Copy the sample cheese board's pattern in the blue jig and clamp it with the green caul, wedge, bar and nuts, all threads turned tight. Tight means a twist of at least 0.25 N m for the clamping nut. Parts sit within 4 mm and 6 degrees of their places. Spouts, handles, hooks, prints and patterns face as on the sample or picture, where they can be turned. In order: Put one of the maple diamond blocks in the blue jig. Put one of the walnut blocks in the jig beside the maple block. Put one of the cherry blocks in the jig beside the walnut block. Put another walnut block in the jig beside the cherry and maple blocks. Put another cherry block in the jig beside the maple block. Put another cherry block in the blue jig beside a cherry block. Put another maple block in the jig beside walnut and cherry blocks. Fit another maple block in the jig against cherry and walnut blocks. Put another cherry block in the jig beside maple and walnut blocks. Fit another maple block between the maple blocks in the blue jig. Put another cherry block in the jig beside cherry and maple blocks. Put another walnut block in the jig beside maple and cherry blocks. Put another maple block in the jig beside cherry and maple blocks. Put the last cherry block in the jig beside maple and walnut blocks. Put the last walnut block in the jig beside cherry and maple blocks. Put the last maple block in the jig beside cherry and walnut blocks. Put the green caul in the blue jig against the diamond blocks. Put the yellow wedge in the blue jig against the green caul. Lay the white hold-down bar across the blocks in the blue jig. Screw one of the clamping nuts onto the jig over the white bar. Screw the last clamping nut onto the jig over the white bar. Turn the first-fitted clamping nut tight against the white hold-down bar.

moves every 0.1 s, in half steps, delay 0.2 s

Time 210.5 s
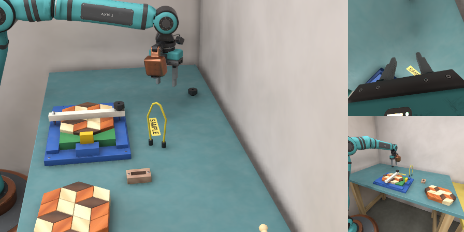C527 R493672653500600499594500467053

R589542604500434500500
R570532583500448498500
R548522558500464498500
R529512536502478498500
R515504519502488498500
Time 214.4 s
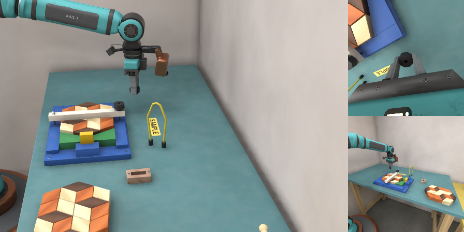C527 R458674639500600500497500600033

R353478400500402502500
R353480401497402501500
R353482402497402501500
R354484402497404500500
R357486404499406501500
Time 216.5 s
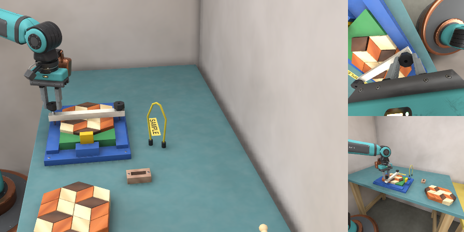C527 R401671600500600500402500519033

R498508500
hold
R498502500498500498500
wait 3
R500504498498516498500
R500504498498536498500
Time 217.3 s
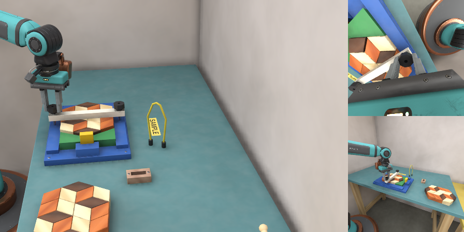C527 R401673600500600500402500519033

R500504498498576498500
R500504498498612499500
R499504498497638499500
R499504498499652498500
R499504498499656498500
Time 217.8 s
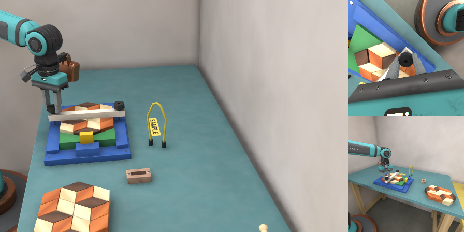C527 R401673600500600500422500562033

R498504499498658499500
R498504499498658499500
R498504499500658500500
R498504500500658500500
R498504500500658500500
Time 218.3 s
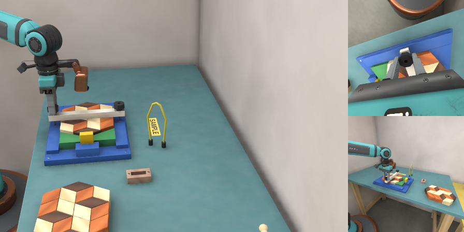C527 R401673600500600500501500600033

R498502501500658500500
R498502501500658500500
R499502501500658500500
R499502502500660500500
R499502502501660498500
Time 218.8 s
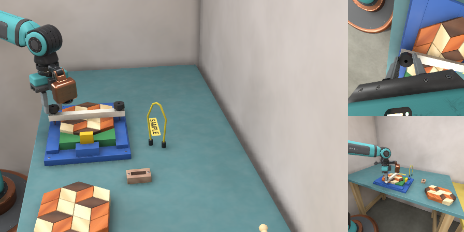C527 R401673599500600500591500542033

R498502500500660498500
R498502500500658498500
R498502500502658498500
R500502500501658497500
R500502500501658497500
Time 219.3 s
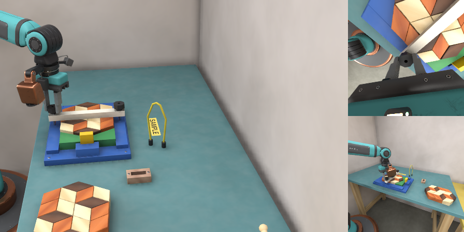C527 R400673599500600499588500452033

R500502500500658497500
R500502500501652498500
R500502500501614498500
hold
R500502500500530498500
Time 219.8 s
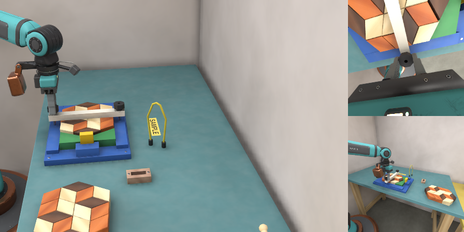C527 R400673599499600500506500400033

hold
hold
hold
R500500500500484498515
R500498500500464498500
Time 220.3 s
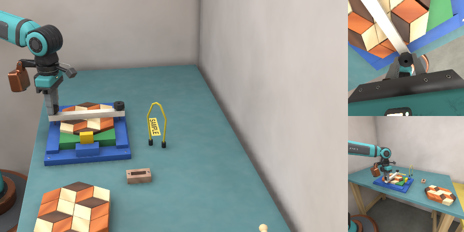C527 R400673600499600500485500401033

R500498500500424498500
R498496500500390498500
R496496500500362500500
R498498500498348500500
R498498499498344499500
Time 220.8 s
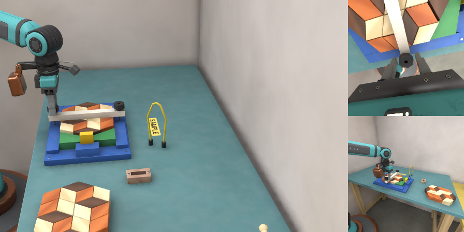C527 R401673600500600500523500403048

R497498501498342499500
R497498500500342500500
R497498500498342501500
R498498501498342501500
R498498500498342500500
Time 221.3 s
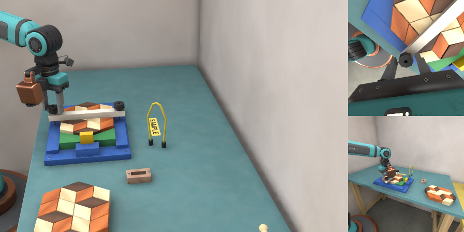C527 R401673600500600500598500479048

R498498500500342500500
R498498500500342500500
R498498499500342500500
R497498500500342500500
R497498500500342500500
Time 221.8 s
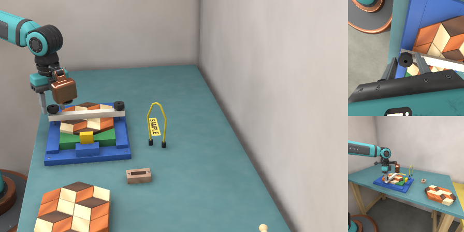C527 R401673600500600499575500566048

R497498499500340500500
R497498499500340500500
R498498500500342500500
R498498500500342500500
R498498499500342500500
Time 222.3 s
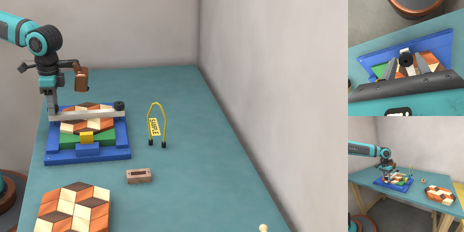C527 R401673600500600499471501596048

R498498499500342500500
R498498499499342502500
R498498501498342501500
R498498501498342501500
R498498500500342502500
